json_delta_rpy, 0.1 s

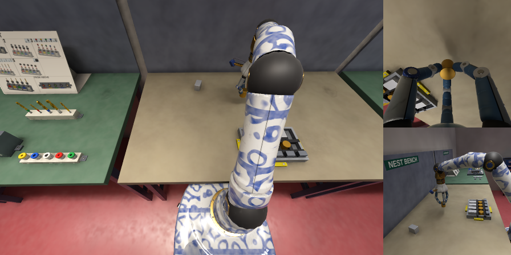R 555 -106 958, -1 0 -100, 52 -86 0, 26, tips 0 -20 146, 19 10 146, -19 11 146. Base. Head 0 55. Camera 12 151 1416, 57 0 -82, 0 -100 0

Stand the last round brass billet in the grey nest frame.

{"arm": {"position": {"x": -17.6, "y": -16.4, "z": 2.4}, "grip": 0.08}}
